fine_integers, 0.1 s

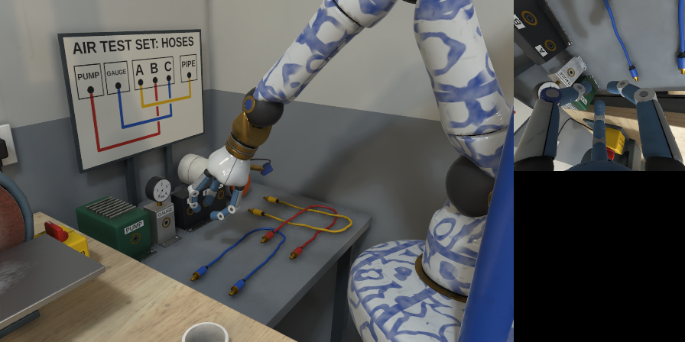R 448 303 132, 38 30 -88, -83 53 -18, 28, tips 0 -22 147, 19 11 147, -19 11 147. Base. Camera -265 607 506, 80 -48 -36, -51 -86 1
44799,30347,13161,-13257,22902,967,2785,0,-2195,14664,1895,1075,14674,-1913,1096,14676,0,0,0

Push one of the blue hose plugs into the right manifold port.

44552,30662,12776,-14390,22422,745,2866,0,-2242,14678,1949,1145,14635,-1945,1113,14688,-7,-3,1
